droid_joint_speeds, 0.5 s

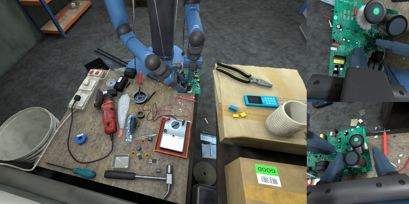R joints -45 2 93 37 -67 123, 325 201 42, -7 71 -70, 99 10 0, 62. L joints 10 -41 131 3 -75 -4, 247 232 22, 26 -1 -96, 10 -99 4, 0. Torso joints 307. Camera 868 206 676, -53 -19 -83, -22 97 -8

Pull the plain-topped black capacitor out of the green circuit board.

[0.00, 0.01, 0.00, -0.02, 0.00, 0.01, 1.00, 0.00, 0.00, 0.00, 0.00, 0.00, 0.00, 1.00, 0.000]
